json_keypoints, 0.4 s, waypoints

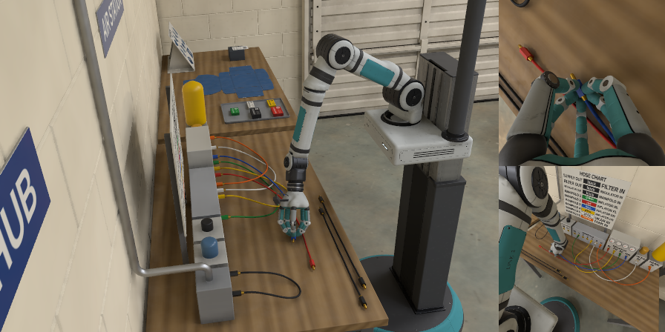R 521 242 25, 14 50 -86, -24 -82 -52, 18, tips 0 -20 143, 13 -4 142, 10 12 143, -10 12 143, -13 -5 142. Base. Camera 804 1659 1118, -9 -87 -49, -99 13 -5
{"arm": {"points": [503.8, 182.1, 127.3, 525.5, 257.6, 34.6, 516.3, 226.2, 14.8], "thumb": [0.0, -19.9, 143.3], "index": [12.6, -4.2, 142.1], "middle": [10.2, 11.9, 143.5], "ring": [-10.0, 12.2, 143.3], "little": [-12.8, -4.7, 142.5]}, "base": [0.0, 0.0, 0.000]}

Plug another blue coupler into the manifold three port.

{"arm": {"points": [501.4, 172.2, 122.1, 523.9, 249.4, 32.4, 518.9, 232.2, 19.1], "thumb": [0.0, -18.2, 143.3], "index": [9.6, -3.2, 141.1], "middle": [6.7, 8.9, 141.5], "ring": [-6.9, 9.1, 141.4], "little": [-10.7, -3.8, 141.6]}, "base": [0.1, 0.0, 0.000]}
